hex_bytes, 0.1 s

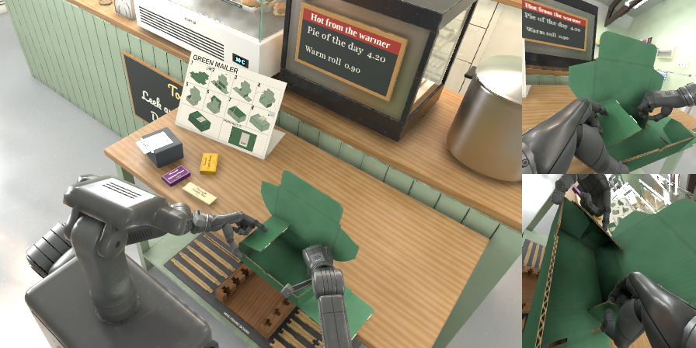R 205 1056 699, 22 93 28, -25 -23 94, 0, tips 16 34 107, 20 48 107, 7 46 62, -10 43 56, -22 42 50. L 20 1010 757, 69 62 -39, -65 28 -71, 66, tips 15 9 123, 17 -99 126, 7 -44 75, -10 -40 66, -21 -39 59. Base. Camera 1896, 3 70 72, 100 -5 0

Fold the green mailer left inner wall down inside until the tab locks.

800800800800800800FF48008008008008008008008008008008008008008008008057F88147B67437D85D6800800800800800800800800800800800800800800800800800800
